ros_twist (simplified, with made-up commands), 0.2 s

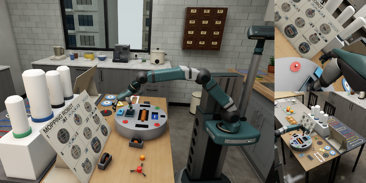R 29 -700 988, -1 -1 -100, -6 -100 1, 86, tips 15 -4 124, 24 97 126, 7 97 126. Base. Camera 992 -700 1495, -93 9 -37, 8 100 2

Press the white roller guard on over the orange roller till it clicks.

twist: {linear: {x: 0.000, y: 0.000, z: 0.000}, angular: {x: 0.00, y: 0.00, z: 0.00}}
gripper: {position: 0.086}
thumb: {thumb_x: 0.000, thumb_y: 0.000, thumb_z: 0.000}
index: {index_x: 0.000, index_y: 0.000, index_z: 0.000}
middle: {middle_x: 0.000, middle_y: 0.000, middle_z: 0.000}
cmd_vel: {linear: {x: -0.031, y: 0.000}, angular: {z: -0.02}}
